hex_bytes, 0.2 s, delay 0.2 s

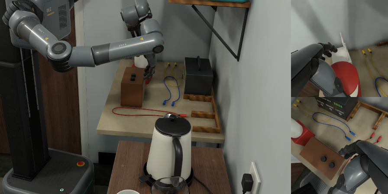R -10 578 1358, -67 64 38, 73 65 19, 96, tips 17 -13 122, 29 106 123, 6 107 124, -18 107 121. L 18 589 1669, 37 93 5, 14 0 -99, 96, tips 17 30 112, 31 -123 113, 6 -123 114, -20 -123 110. Base. Camera 798, 2 48 88, 100 -5 0

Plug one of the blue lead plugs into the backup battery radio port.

8008008008008008000008008008008008008008008008008008008007FE8017F3800800800000800800800800800800800800800800800800800800800
